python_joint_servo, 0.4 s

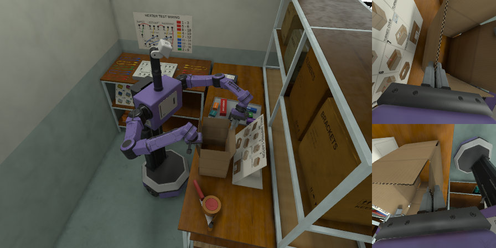R joints 102 55 101 99 -30 -108 -38, 500 -173 265, 4 41 -91, -85 -47 -25, 7. L joints 104 25 93 62 -28 -103 -165, 610 68 264, 0 -48 -88, -84 -47 26, 7. Torso joints 782. Base. Camera 927 -859 1276, -42 56 -72, 81 59 -1
right.servo_j([1.776, 0.962, 1.758, 1.732, -0.526, -1.894, -0.664])
right.gripper.move(0.007)
left.servo_j([1.810, 0.441, 1.625, 1.080, -0.493, -1.803, -2.886])
left.gripper.move(0.007)
torso.move(0.782)
base.move(0.000, 0.000, 0.000)

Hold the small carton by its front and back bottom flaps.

right.servo_j([1.692, 1.117, 1.833, 1.851, -0.649, -1.706, -0.857])
right.gripper.move(0.000)
left.servo_j([1.762, 0.406, 1.632, 0.869, -0.234, -1.998, -2.854])
left.gripper.move(0.000)
